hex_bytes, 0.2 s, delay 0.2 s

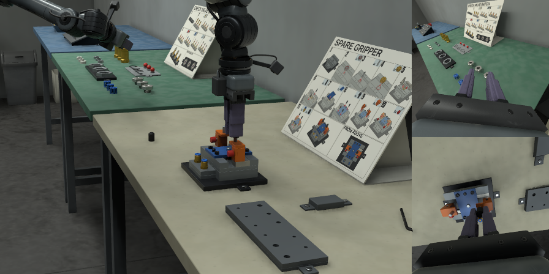R 65 340 1217, 1 100 1, 34 1 -94, 15. L -266 264 1989, 30 38 87, 85 32 -43, 29. Base. Camera 455, 0 28 96, 100 -2 0

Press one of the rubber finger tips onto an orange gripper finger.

7FF802842800800800FFF800800800800800800B17800800800
